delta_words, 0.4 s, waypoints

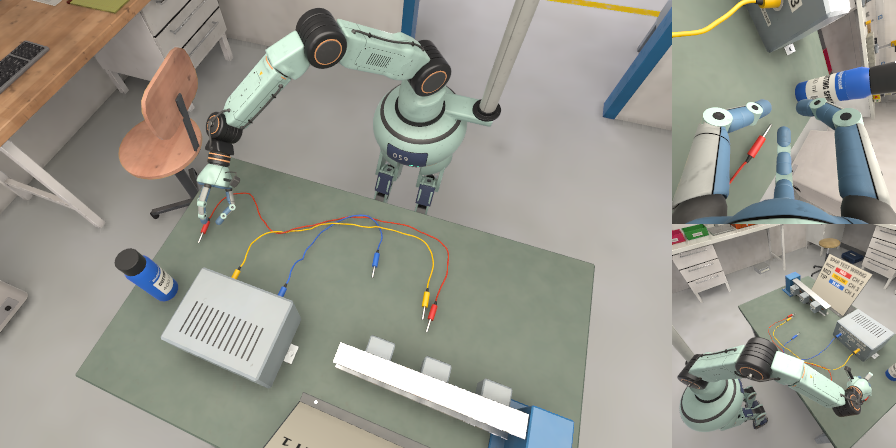R -410 898 540, -22 54 -81, -90 -44 -4, 34, tips 0 -25 146, 21 12 146, -22 12 147. Base. Camera 1005, -6 87 49, 100 7 0

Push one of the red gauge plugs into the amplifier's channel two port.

R left 29 down 45 away 37 tipaway 2 ccw 2 tipright 1 close 1t500500500i500500500m500500500 B500500500
